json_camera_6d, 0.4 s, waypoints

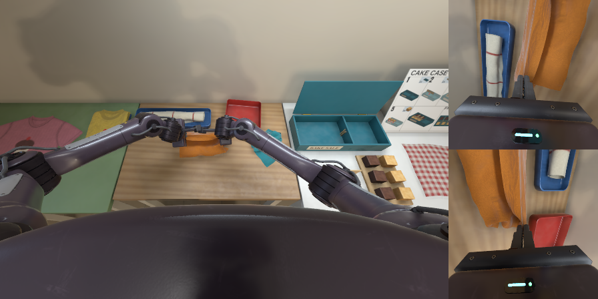R 2 -75 801, 0 -2 100, -8 -100 -2, 2. L -184 -67 797, 1 -2 100, 8 100 2, 2. Base. Head 0 62. Camera 755, 0 -47 -88
{"right": {"position": [0.002, -0.075, 0.801], "rotation": [-0.997, 0.082, 0.000, -0.082, -0.996, -0.018], "gripper": 0.002}, "left": {"position": [-0.184, -0.067, 0.797], "rotation": [0.996, -0.085, -0.007, 0.085, 0.996, 0.019], "gripper": 0.002}, "base": [0.000, 0.000, 0.000], "head": [0.000, 1.082]}

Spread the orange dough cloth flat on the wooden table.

{"right": {"position": [0.022, -0.015, 0.828], "rotation": [-0.994, 0.111, 0.014, -0.112, -0.985, -0.129], "gripper": 0.002}, "left": {"position": [-0.167, 0.004, 0.818], "rotation": [0.994, -0.111, -0.012, 0.112, 0.985, 0.133], "gripper": 0.002}, "base": [0.000, 0.000, 0.000], "head": [-0.001, 1.081]}
